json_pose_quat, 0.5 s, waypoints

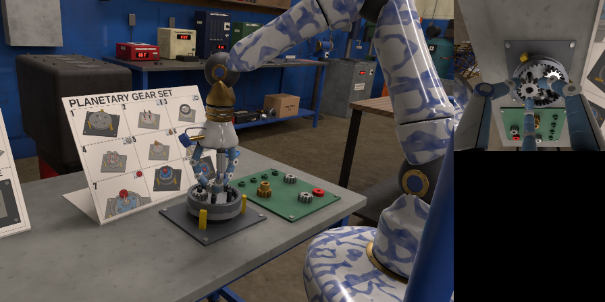R 396 252 101, -1 0 -100, 97 -26 -1, 32, tips 0 -24 146, 21 12 146, -21 12 146. Base. Camera -279 599 444, 83 -46 -33, -46 -89 7
{"arm": {"position": [0.396, 0.252, 0.101], "rotation": [0.003, -0.793, -0.609, 0.004], "gripper": 0.032, "thumb": [0.000, -0.024, 0.146], "index": [0.021, 0.012, 0.146], "middle": [-0.021, 0.012, 0.146]}, "base": [0.000, 0.000, 0.000]}

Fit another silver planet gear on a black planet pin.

{"arm": {"position": [0.396, 0.253, 0.095], "rotation": [0.004, -0.791, -0.611, 0.000], "gripper": 0.017, "thumb": [0.000, -0.014, 0.142], "index": [0.010, 0.006, 0.141], "middle": [-0.009, 0.004, 0.140]}}
